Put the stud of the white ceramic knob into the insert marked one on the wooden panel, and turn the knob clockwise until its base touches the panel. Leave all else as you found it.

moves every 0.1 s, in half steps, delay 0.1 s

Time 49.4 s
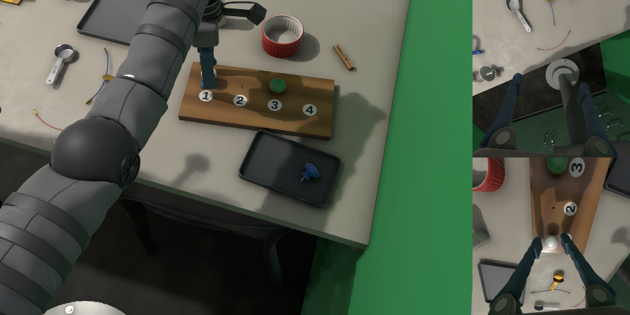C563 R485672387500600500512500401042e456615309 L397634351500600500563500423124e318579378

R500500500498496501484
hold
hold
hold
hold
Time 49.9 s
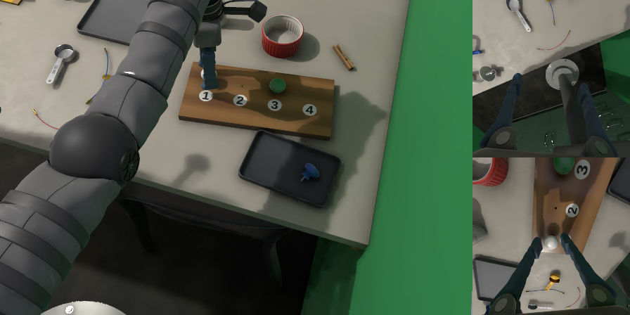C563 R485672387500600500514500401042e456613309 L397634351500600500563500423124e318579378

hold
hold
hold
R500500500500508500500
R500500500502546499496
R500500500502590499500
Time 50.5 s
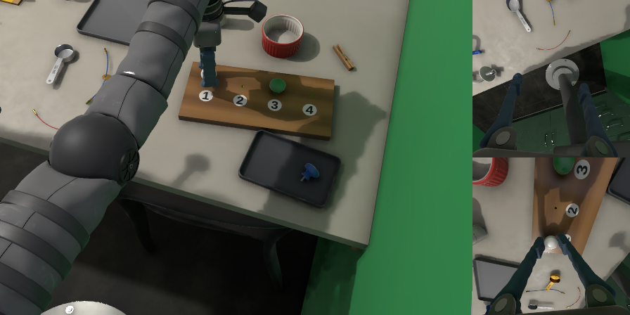C563 R485672387500600500511500401030e456614309 L397634351500600500563500423124e318578378

R500500500500622500500
R500500500500636500500
R500500500500640500500
R500500500500640500500e499506498
R500500500500640500500
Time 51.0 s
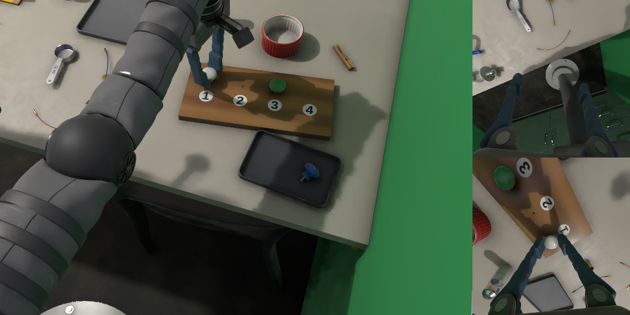C563 R485672387500600500428500430030e455614309 L397634351500600500563500423124e318578378

R500500500500640500500
R500500500500640500500
R500500500500638500500
R500500500500638500500
R500502500500640500500
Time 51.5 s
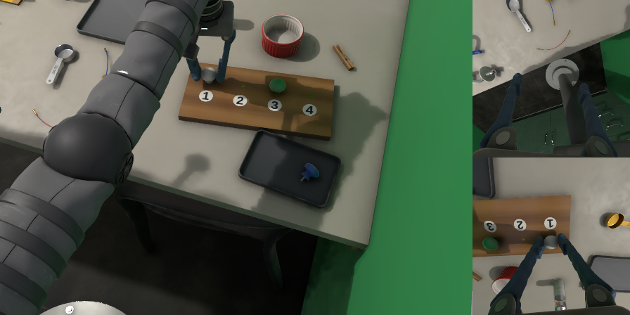C563 R485672387500600500403500526030e454614310 L397634351500600500563500423124e318578378

R500502500500640500500
R500502500500640500500
R500502500500640500500
R500502500500640500500
R500502500500640500500e500502500
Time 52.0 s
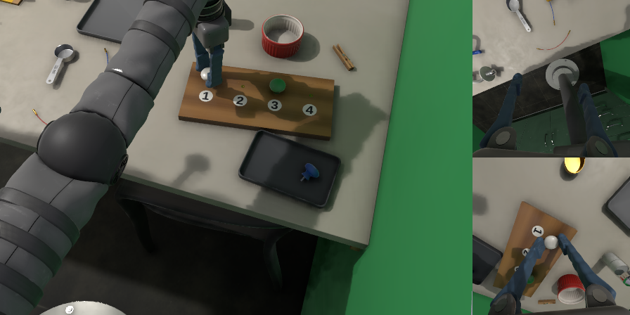C563 R485672387500600500473500596030e452614310 L397634351500600500563500423124e318578378

R500502500500638500500
R500502500500638500500
R500502500500640500500
R500502500500640500500
R500502500500640500500
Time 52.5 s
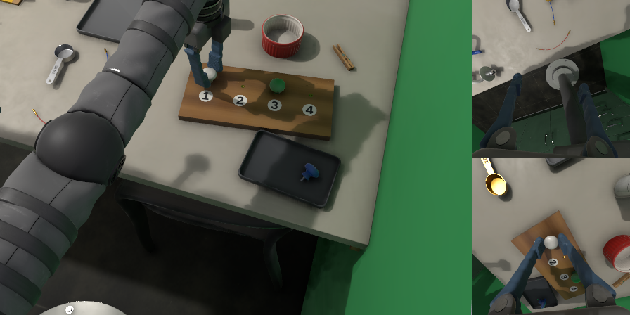C563 R485672387500600500569500573030e451614311 L397634351500600500563500423124e318578378

R500502500500640500500
R500502500500640500500
R500502500500640500500
R500504500500640500500
R500504500500640500500
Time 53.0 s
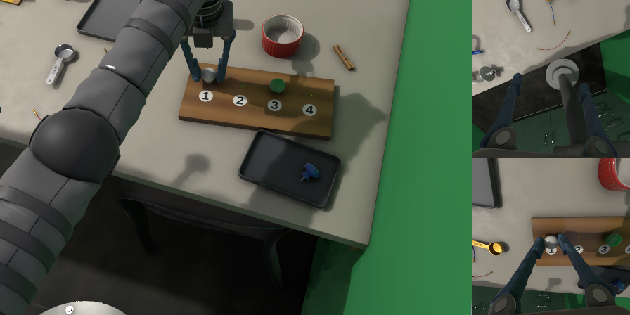C563 R485672387500600500597500478030e450614311 L397634351500600500563500423124e318578378

R500504500500632500500e503500498
R500504500500594500500
hold
hold
hold
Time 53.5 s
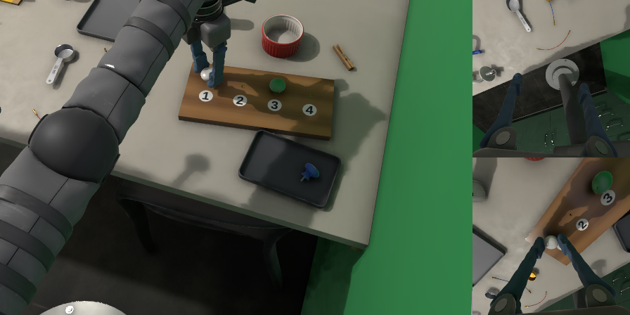C563 R485672387500600500559500419030e450614311 L397634351500600500563500423124e318578378

hold
R500504500500500500512
hold
hold
hold
R501498502500492500500
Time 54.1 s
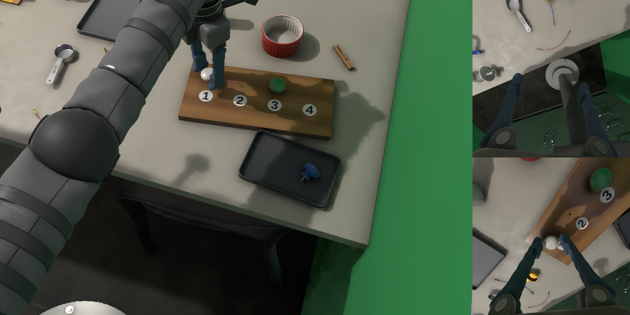C563 R485673387500600500558500418042e450614311 L397634351500600500563500423124e318578378

R501498502500454500500
R501498502500410500500
R500498500500376500500
R500498500500364500500
R500500500500360500500
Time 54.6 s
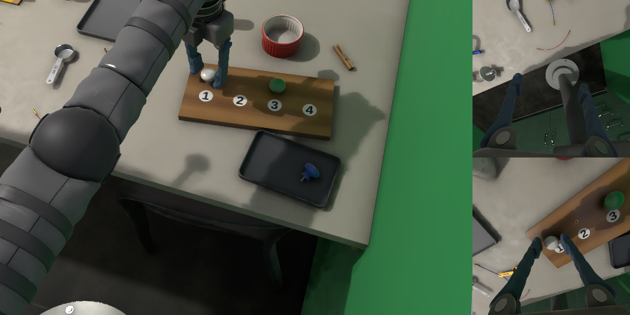C563 R485672387500600500591500458042e451613311 L397634351500600500563500423124e318578378

R500500500500360500500
R500500500500360500500
R500500500500360500500
R500500500500360500500e509504495
R500500500500362500500
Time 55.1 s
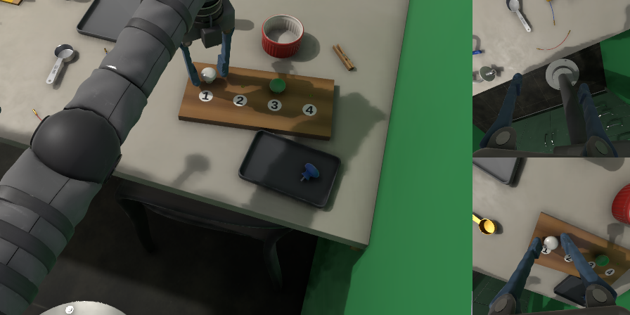C563 R485672387500600500582500557042e451614311 L397634351500600500563500423124e318579378

R499500498500362500500
R499500498500360500500
R502500499500360500500
R502500499500360500500
R500500500500360500500
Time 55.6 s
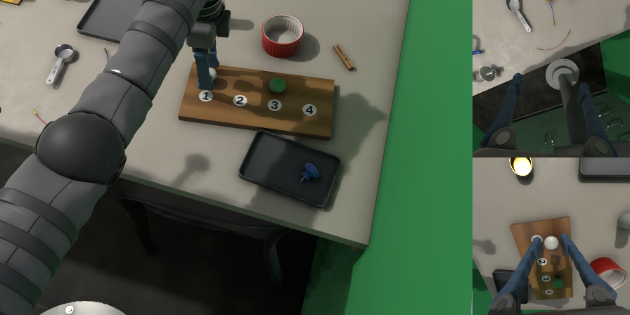C563 R485672387500600500493500600042e452615310 L397634351500600500563500423124e318579378

R500500500500360500500
R500500500500360500500
R500498500500362500500e512498496
R498498501500362500500
R500500500500360500500
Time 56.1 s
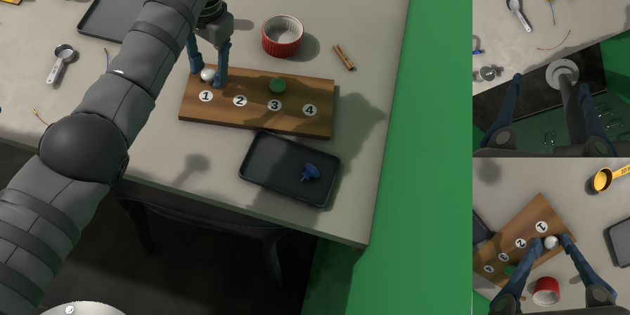C563 R485672387500600500411500545042e454615310 L397634351500600500563500423124e318579378

R500500500500360500500
R500500500500360500500
R500500500500360500500
R500500500498360501500
R500500500498360501500
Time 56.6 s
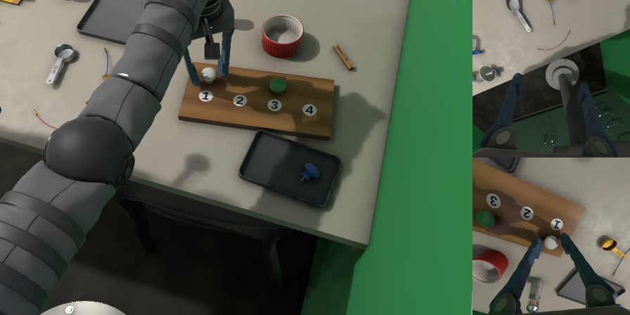C563 R485672387501600500416500446042e455615309 L397634351500600500563500423124e318579378

R500498500500362500500
R500500500501362502500
R500500500500368500500e513500495
R502500499500406500500
R502500499500450500500
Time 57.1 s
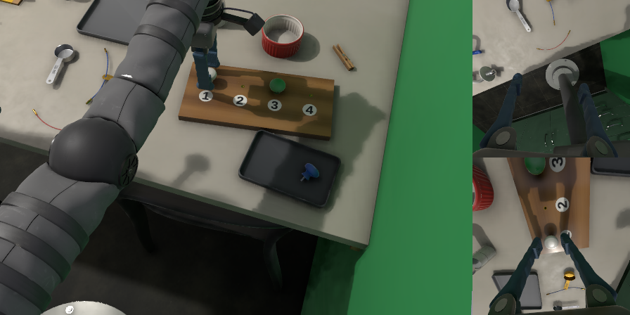C563 R485672387501600500500500400042e457615309 L397634351500600500563500423124e318579378

hold
R500500500498496501485
hold
hold
hold
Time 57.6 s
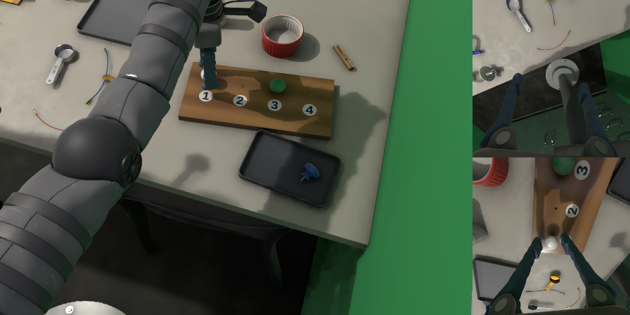C563 R485672387500600500514500401042e457614309 L397634351500600500563500423124e318579378

hold
hold
R500500500502508499500
R500500500502546499495
R500500500500590500500
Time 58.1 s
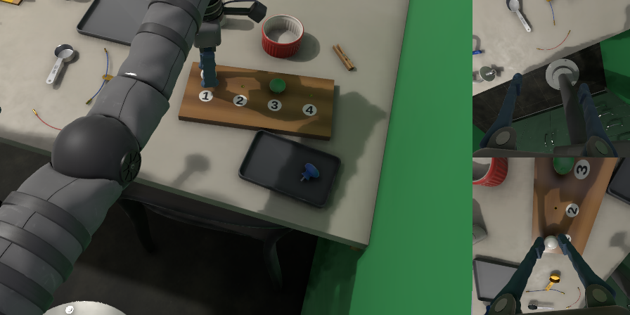C563 R485672387500600500511500401030e457615309 L397634351500600500563500423124e318578378

R500500500500622500500
R501500502500636500500
R500500500500638500500
R500500500500640500500
R500500500502640499500
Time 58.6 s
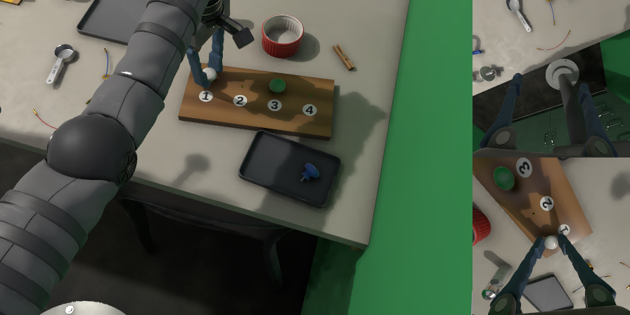C563 R485672387500600500429500430030e455614309 L397634351500600500563500423124e318578378

R500500500500640500500
R500500500500640500500
R500500500500638500500
R500502500500640500500
R500502500500640500500e500500500
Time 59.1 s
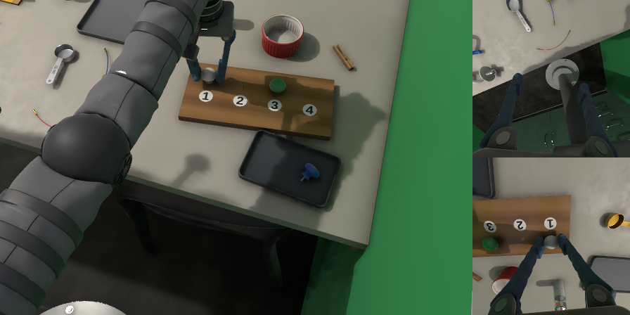C563 R485672387500600500403500526030e453615310 L397634351500600500563500423124e318578378

R500502500500640500500
R500502500500640500500
R500502500500640500500
R498502501500638500500
R498502501500638500500
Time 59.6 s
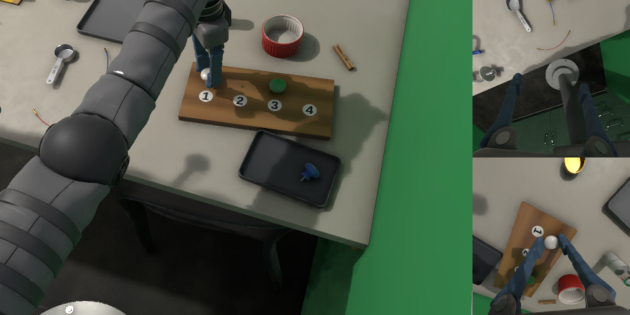C563 R485672387500600500473500596030e452615310 L397634351500600500563500423124e318578378

R498502501500640500500
R500502500500640500500
R500502500500640500500
R500502500500640500500
R500502500500640500500
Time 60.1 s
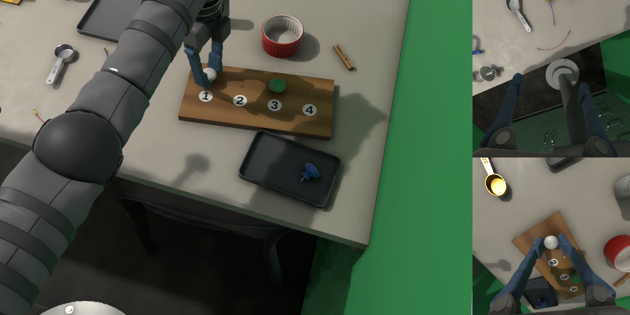C563 R485672387500600500569500572030e451614311 L397634351500600500563500423124e318578378

R500502500500640500500e503498500
R500502500500638500500
R500504500500638500500
R500504500500640500500
R500504500500640500500
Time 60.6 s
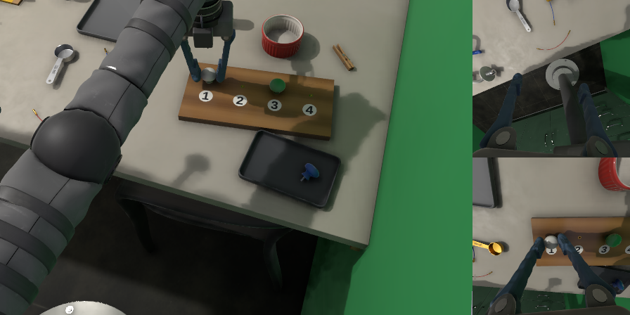C563 R485672387500600500598500478030e451614311 L397634351500600500563500423124e318578378

R501504502500632500500
R501504502500594500500
hold
hold
R500504500500504500500
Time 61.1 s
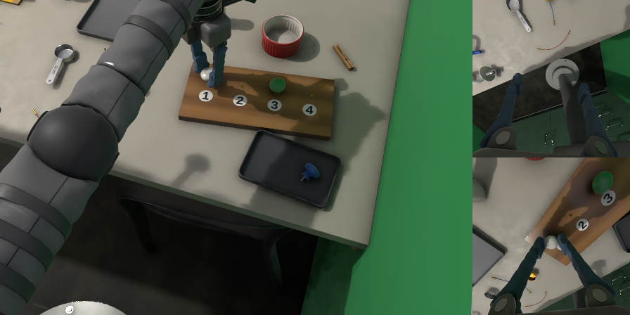C563 R485672387500600500559500419030e450612311 L397634351500600500563500423124e318578378

hold
hold
R500504500500500500513
hold
hold
hold
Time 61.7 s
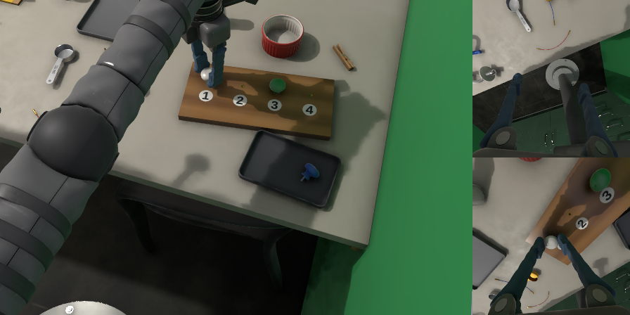C563 R485672387500600500558500418033e450613311 L397634351500600500563500423124e318578378

R500500500
hold
R500498500500474500500
R500500500500430500500
R500500500500390500500
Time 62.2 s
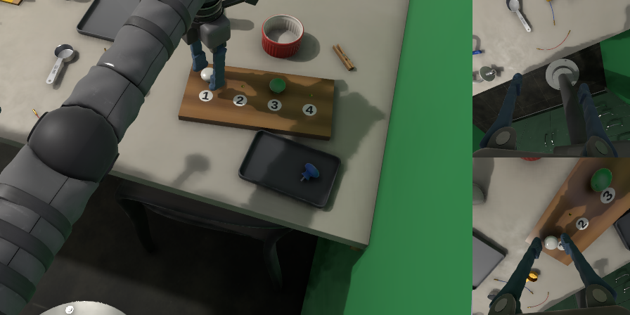C563 R485672387500600500564500423043e450613311 L397634351500600500563500423124e318578378

R500500500500370500500
R500498500500362500500e508508497
R500498500500360500500
R502500499500360500500
R500500500500362500500
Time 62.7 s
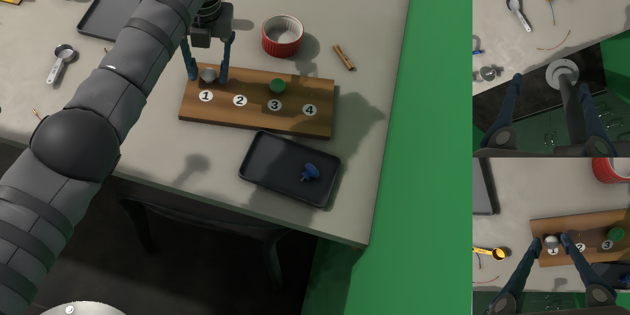C563 R485672387500600500600500509043e451614311 L397634351500600500563500423124e318578378

R500500500500362500500
R500500500500360500500
R500500500500360500500
R500500500500360500500
R500500500500360500500
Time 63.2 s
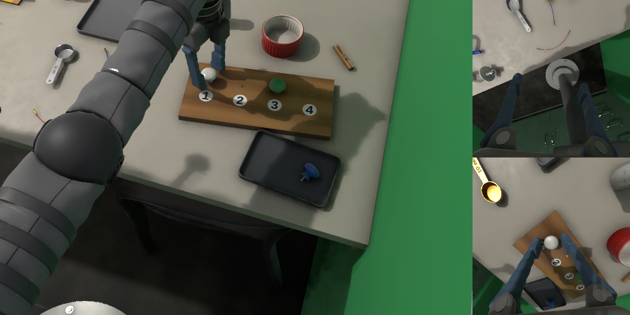C563 R485672387500600500544500590043e451615311 L397634351500600500563500423124e318578378

R500500500500360500500
R500500500500360500500e512498496
R500500500500360500500
R502500499500360500500
R500500500500362500500
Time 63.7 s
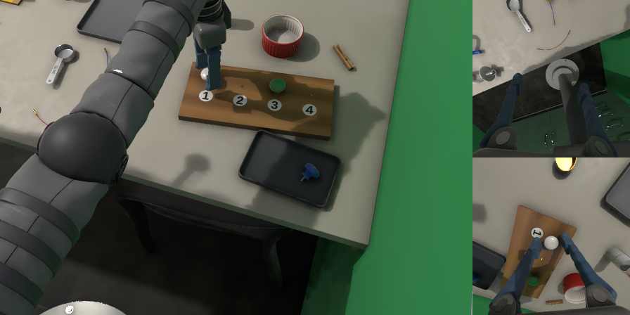C563 R485672387500600500445500583043e453615310 L397634351500600500563500423124e318578378

R500498500500362500500
R500500500500362500500
R500500500500360500500
R500500500500360500500
R500498500500360500500
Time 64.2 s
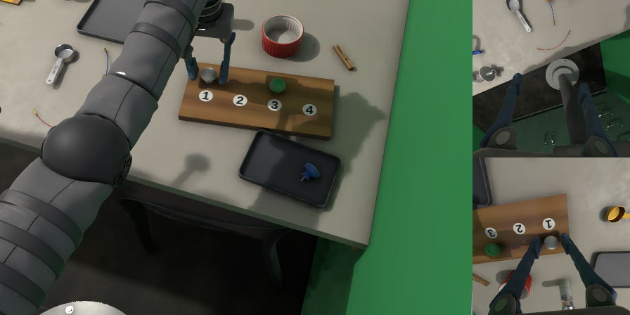C563 R485672387500600500400500495043e454615310 L397634351500600500563500423124e318578378

R500498500500360500500
R500500500500360500500e515496496
R500500500500360500500
R502500499500360500500
R500500500498360501500
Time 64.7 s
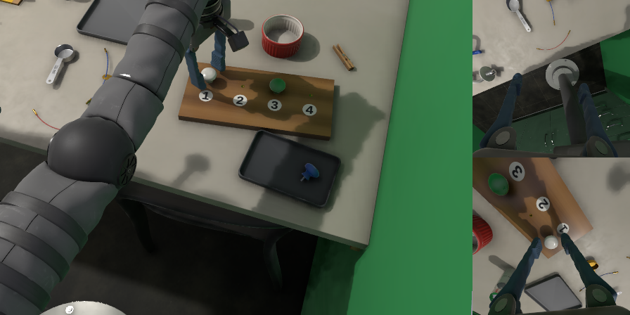C563 R485672387501600500453500412043e456616309 L397634351500600500563500423124e318578378

R500500500498386501500
R500500500498430501500
hold
hold
R500500500500498500484
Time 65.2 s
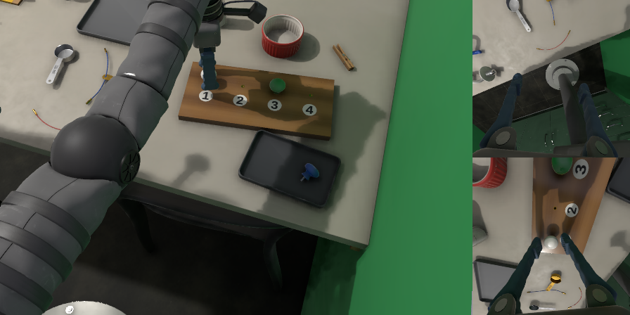C563 R485672387500600500513500401043e457614309 L397634351500600500563500423124e318578378

hold
hold
hold
hold
hold
R500500500500526500495
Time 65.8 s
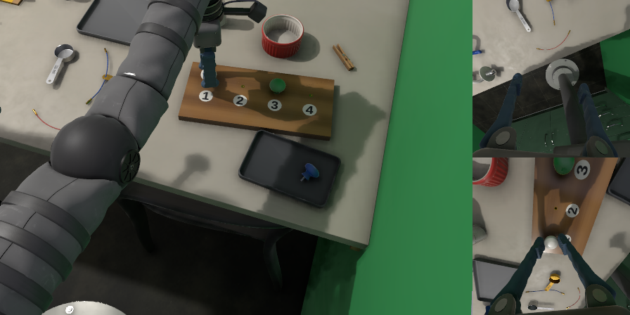C563 R485672387500600500514500401031e457614309 L397634351500600500563500423124e318578378

R500500500500570500500
R500500500500610500500
R500500500502630499500
R500500500502636499500
R500500500500638500500
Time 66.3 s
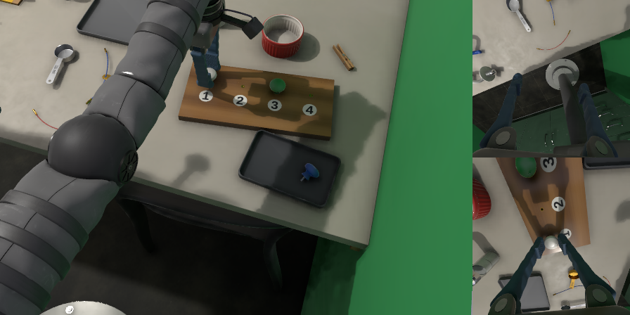C563 R485672387500600500453500412030e455615309 L397634351500600500563500423124e318578378

R500500500500640500500
R500500500500640500500
R498500501500640500500
R498500501500640500500e497504500
R500502500500640500500e500502500
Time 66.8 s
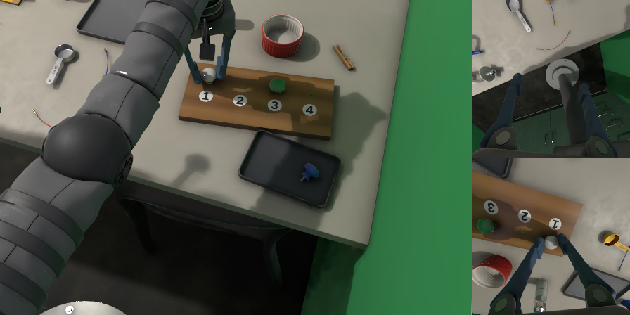C563 R485672387500600500400500495030e454614310 L397634351500600500563500423124e318578378

R500502500500640500500
R500502500500640500500
R500502500500638500500
R500502500500638500500
R500502500500640500500
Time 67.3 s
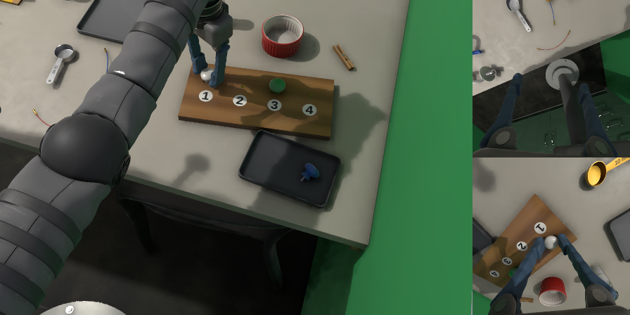C563 R485672387500600500445500583030e453615310 L397634351500600500563500423124e318578378

R500502500500640500500
R500502500500640500500
R500502500500640500500
R500502500500640500500
R500502500500640500500e503494500
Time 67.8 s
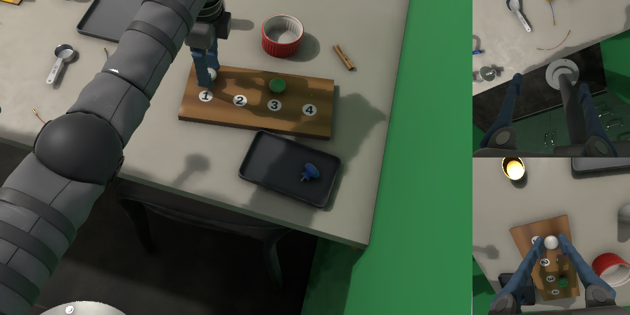C563 R485672387500600500544500590030e451615311 L397634351500600500563500423124e318578378

R500502500500638500500
R500502500500638500500
R500502500500640500500
R500504500500640500500
R500504500500640500500
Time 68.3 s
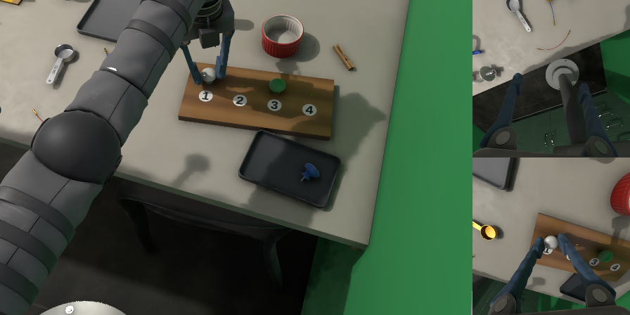C563 R485672387500600500600500509030e450614311 L397634351500600500563500423124e318578378

R500504500500640500500
R500504500501640502500
R500504500501614502500
R500504500500570500500
hold
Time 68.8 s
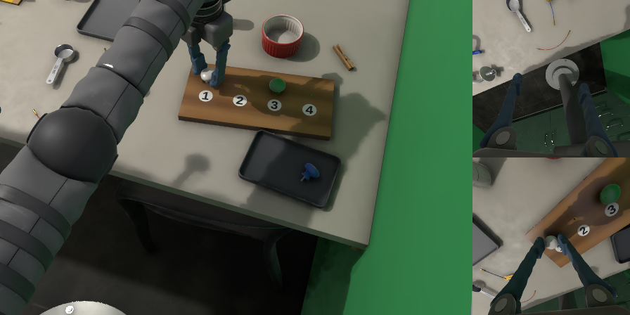C563 R485672387500600500564500423030e450613311 L397634351500600500563500423124e318578378

R500504500500510500500
hold
hold
R500504500500498500512
hold
hold
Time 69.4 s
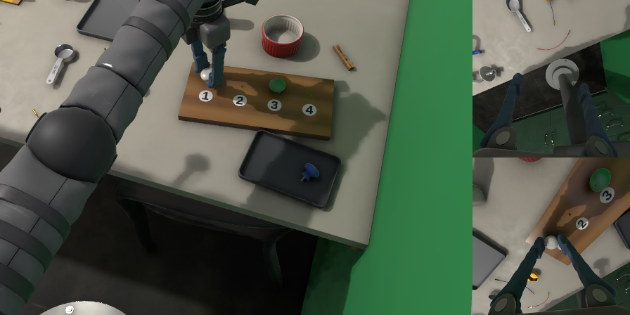C563 R485672387500600500558500418030e450613311 L397634351500600500563500423124e318578378

hold
hold
hold
R500498500500492500500
R500498500500454500500
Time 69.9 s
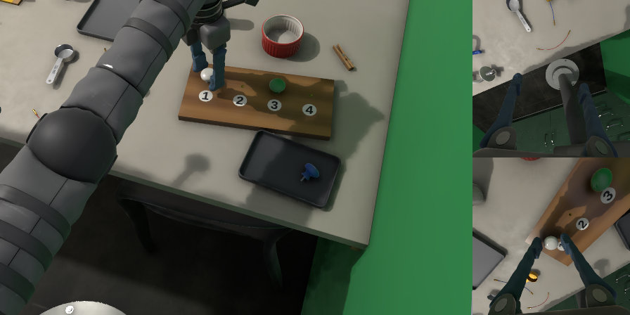C563 R485673387500600500559500419042e450614311 L397634351500600500563500423124e318578378

R500498500500410500500
R501498502500378500500e510502497
R500500500500364500500
R500500500500362500500
R500500500500360500500
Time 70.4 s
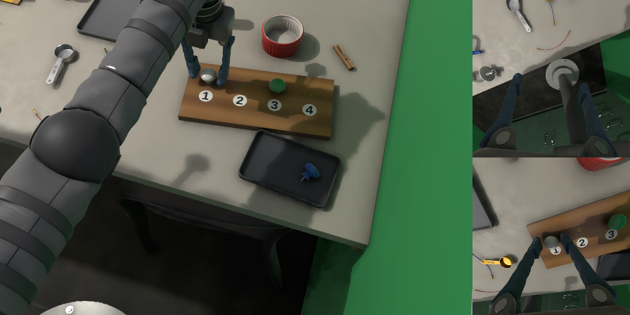C563 R485673387500600500599500488042e451614311 L397634351500600500563500423124e318578378

R500500500500360500500
R500500500500360500500
R500500500500360500500
R500500500500360500500
R500500500500360500500
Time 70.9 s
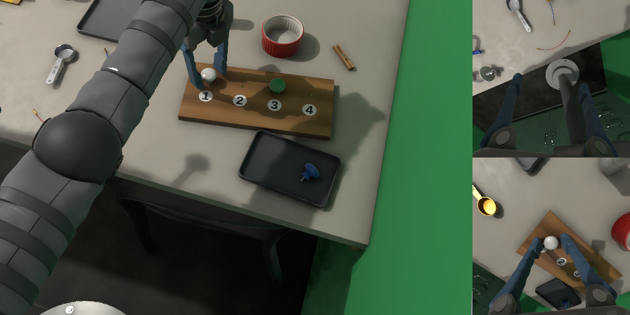C563 R485672387500600500561500579042e451614311 L397634351500600500563500423124e318578378

R500500500500362500500
R500500500500362500500e509502495
R500500500500360500500e509504495
R502500499500360500500e509504495
R500500500500360500500e508504497
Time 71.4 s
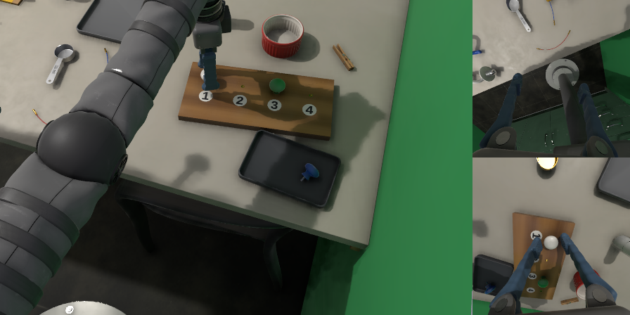C563 R485672387500600500463500593042e453614310 L397634351500600500563500423124e318578378

R500500500500360500500
R500500500500360500500
R500500500500360500500
R500498500500362500500
R500500500500362500500
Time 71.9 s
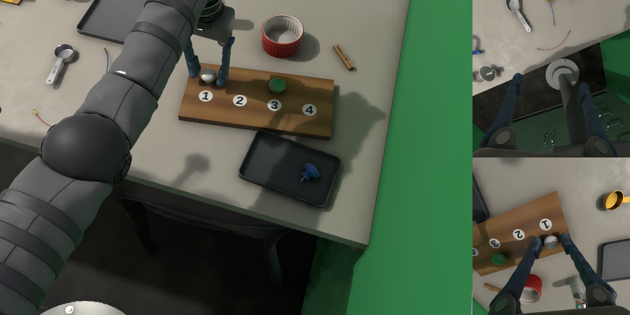C563 R485672387500600500401500516042e454615310 L397634351500600500563500423124e318578378

R500500500500362500500
R500500500500360500500
R500498500500360500500
R500498500500360500500
R500498500498360501500e515494496
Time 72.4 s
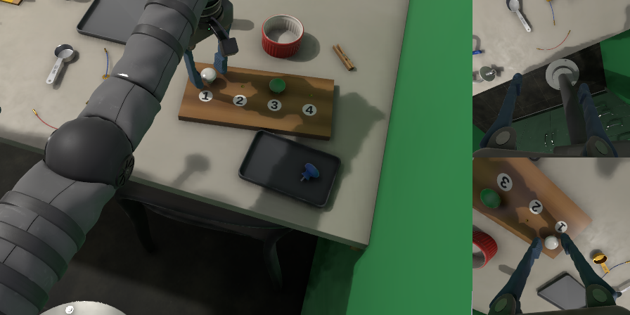C563 R485672387501600500436501423042e455616309 L397634351500600500563500423124e318578378

R500500500498360501500
R502500499498368501500
R500500500501406502500
hold
R500500500500484500500
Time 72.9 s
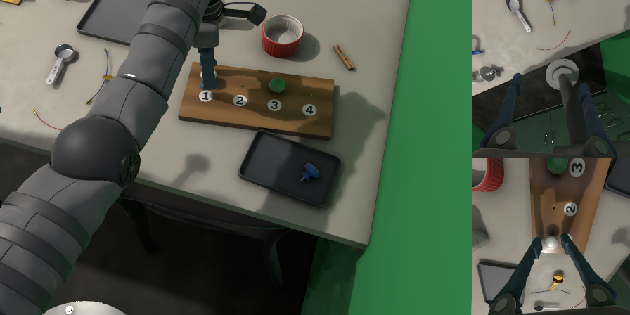C563 R485672387500600500512500401042e457615309 L397634351500600500563500423124e318578378

R500500500500496500484
hold
hold
hold
hold
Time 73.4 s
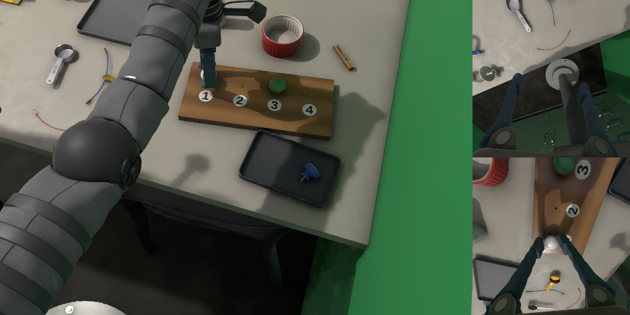C563 R485672387500600500514500401030e457615309 L397634351500600500563500423124e318578378

hold
R500500500500508500500
R500500500500546500496
R500500500500590500500
R500500500500624500500
R500500500500636500500
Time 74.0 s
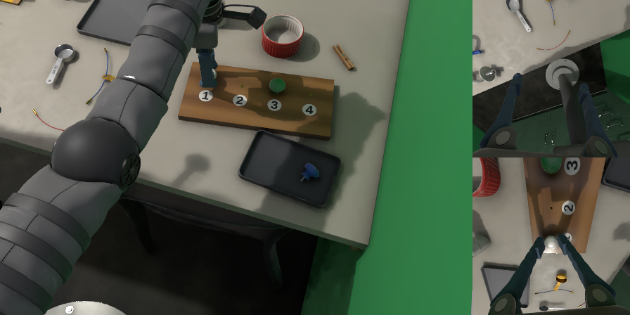C563 R485672387500600500482500402030e456615309 L397634351500600500563500423124e318578378

R500500500500638500500
R500500500500638500500
R500500500500640500500
R500502500500640500500
R500502500500640500500
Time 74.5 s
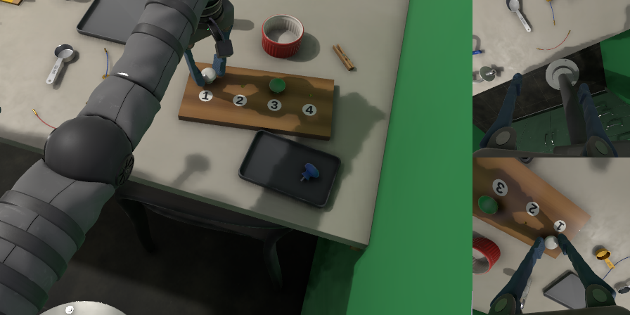C563 R485672387500600500406500465030e454615310 L397634351500600500563500423124e318578378

R500502500500640500500e500500500
R500502500500640500500
R500502500500640500500
R500502500500640500500
R500502500500640500500
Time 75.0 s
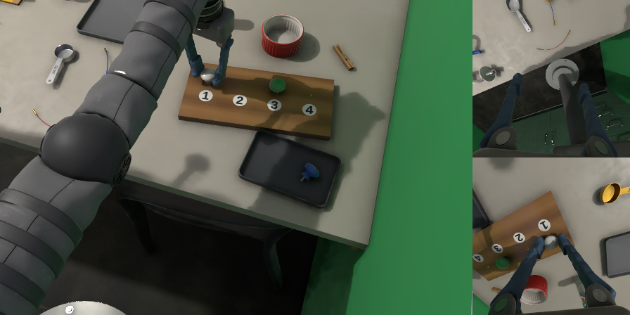C563 R485672387500600500422500563030e453614310 L397634351500600500563500423124e318578378

R500502500500638500500
R500502500500638500500
R500502500500640500500
R500502500500640500500
R500502500500640500500
